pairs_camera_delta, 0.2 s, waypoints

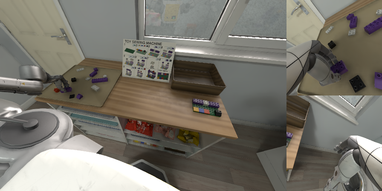R 596 112 284, 0 67 74, 63 -58 52, 104, tips 9 -10 133, 25 112 135, 7 113 135, -11 113 131. L -565 -51 697, 0 67 74, 28 71 -64, 25, tips 15 -29 134, 25 -70 135, 7 -70 135, -11 -44 64. Base. Head 24 48. Camera 534, 0 -67 -74

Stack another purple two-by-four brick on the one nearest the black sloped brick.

R: position x=+0 y=+0 z=+0 rotation rx=+0.0 ry=-0.1 rz=+0.0 | L: position x=+52 y=-15 z=-6 rotation rx=-0.5 ry=+0.3 rz=+0.2 grip=-14 thumb thumb_x=+4 thumb_y=-36 thumb_z=-14 index index_x=-3 index_y=+19 index_z=-7 middle middle_x=-1 middle_y=+17 middle_z=-8 ring ring_x=+0 ring_y=-1 ring_z=-3 | base forward=+0 left=+0 turn_left=+0.0
